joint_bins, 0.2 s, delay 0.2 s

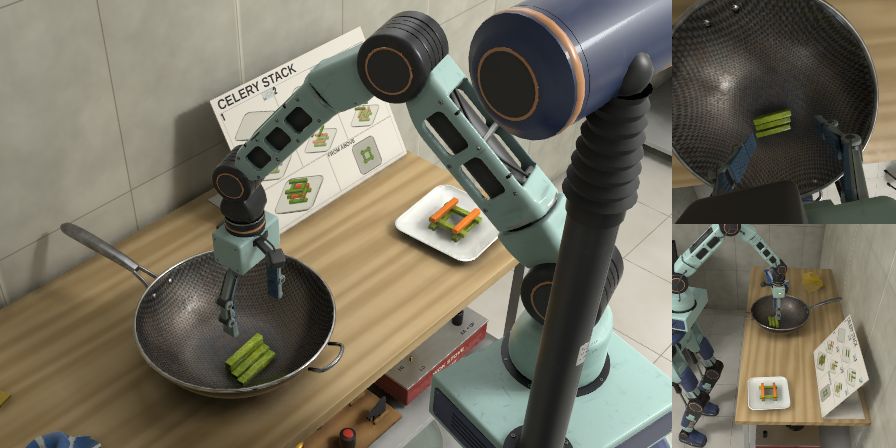R joints -25 40 5 101 -5 39 14, 467 243 108, -1 -1 -100, 33 -94 0, 100. Torso joints 412. Base. Camera -525 738 1204, 64 -43 -64, -56 -83 0

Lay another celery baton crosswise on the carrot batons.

126 134 127 126 128 123 130 184 128 128 128 128
